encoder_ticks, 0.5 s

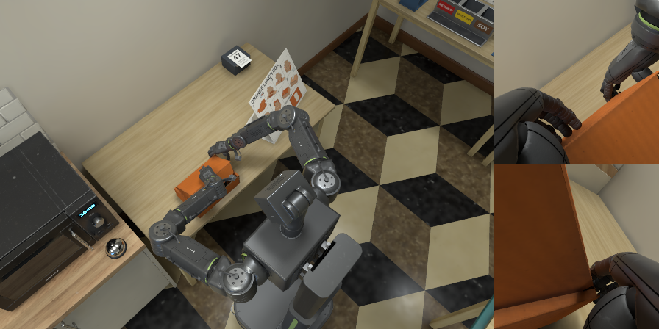R joints 90 36 -138 77 130 -2 -27, 598 -206 842, 5 4 -100, 81 59 7, 67, tips 13 0 105, 17 80 105, 3 78 105, -11 79 102, -23 77 91. L joints 79 14 -107 99 25 -59 102, 518 -88 930, 11 -24 -96, -97 20 -16, 56, tips 12 -5 105, 17 -73 106, 3 -74 105, -11 -71 102, -22 -70 93. Torso joints 782. Base. Camera -134 371 2437, 34 -35 -87, -74 -67 -2
3071,2454,473,2919,3529,2021,1745,67,13,0,105,17,80,105,3,78,105,-11,79,102,-23,77,91,2953,2213,827,3175,2334,1381,3210,56,12,-5,105,17,-73,106,3,-74,105,-11,-71,102,-22,-70,93,782,0,0,2048

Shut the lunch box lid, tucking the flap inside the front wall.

3069,2455,475,2919,3528,2020,1743,65,13,0,105,19,77,106,3,78,105,-11,79,102,-23,80,90,2874,2221,805,3205,2063,1315,3313,39,13,-11,105,17,-73,106,3,-73,105,-11,-70,102,-23,-73,91,782,0,0,2048
